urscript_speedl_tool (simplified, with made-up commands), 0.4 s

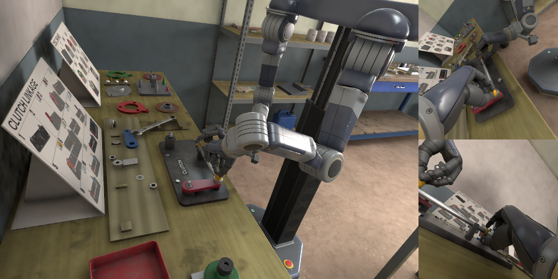R 38 485 763, -88 34 -33, -33 -94 -11, 13, tips 16 27 125, 15 66 125, 6 44 74, -10 40 66, -22 39 60. L 101 456 587, -1 100 2, 35 2 -94, 0, tips 15 -40 123, 25 -54 125, 6 -54 122, -10 -42 59, -21 -41 54. Base. Camera 527, 8 51 85, 99 -15 0

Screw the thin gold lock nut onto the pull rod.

right: speedl(in_tool([0.000, 0.002, 0.001, 0.51, 0.00, -0.01]), a=5)
right: rq_move(221)
right: set_thumb([0.000, 0.000, 0.000])
right: set_index([0.000, 0.000, 0.000])
right: set_middle([0.000, 0.000, 0.000])
right: set_ring([0.000, 0.000, 0.000])
right: set_little([0.000, 0.000, 0.000])
left: speedl(in_tool([0.000, 0.000, 0.000, 0.00, 0.00, 0.00]), a=5)
left: rq_move(254)
left: set_thumb([0.000, 0.000, 0.000])
left: set_index([0.000, 0.000, 0.000])
left: set_middle([0.000, 0.000, 0.000])
left: set_ring([0.000, 0.000, 0.000])
left: set_little([0.000, 0.000, 0.000])
set_base([0.000, 0.000, 0.000])
